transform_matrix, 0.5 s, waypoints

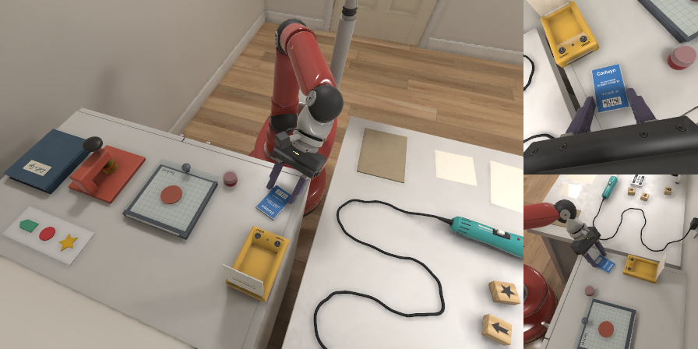R 538 146 820, 58 -20 -79, -32 -95 0, 55. Camera 891 242 1398, -54 -22 -81, -36 93 -2
matrix: 0.750 -0.319 0.580 0.538 -0.252 -0.948 -0.196 0.146 0.612 0.001 -0.791 0.820; gripper: 0.055

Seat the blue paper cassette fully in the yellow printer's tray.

matrix: 0.755 -0.303 0.582 0.542 -0.238 -0.953 -0.188 0.146 0.611 0.003 -0.792 0.843; gripper: 0.052
